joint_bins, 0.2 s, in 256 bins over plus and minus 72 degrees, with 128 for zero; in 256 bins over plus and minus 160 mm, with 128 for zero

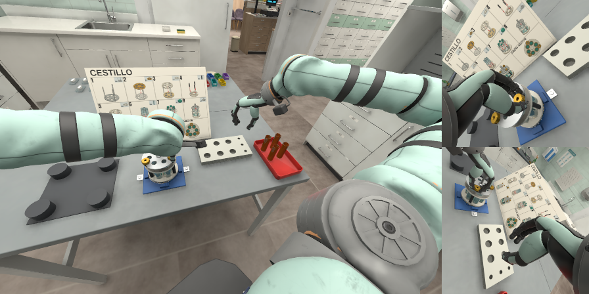R joints 105 122 -92 130 116 -59 26, 396 -372 202, 0 0 -100, 94 34 0, 28, tips 13 19 104, 20 60 105, 5 59 105. L joints 116 16 -93 90 91 -81 118, 467 -152 114, 0 1 -100, -97 23 0, 15, tips 13 -26 104, 20 -53 105, 5 -54 105. Torso joints 221. Base. Camera 139 -56 496, 52 -47 -71, -60 -80 9

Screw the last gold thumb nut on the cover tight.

128 128 127 128 127 129 127 89 128 128 128 128 128 128 128 128 128 117 137 135 131 119 151 77 1 128 128 128 128 128 128 128 128 128 130 128 128 128
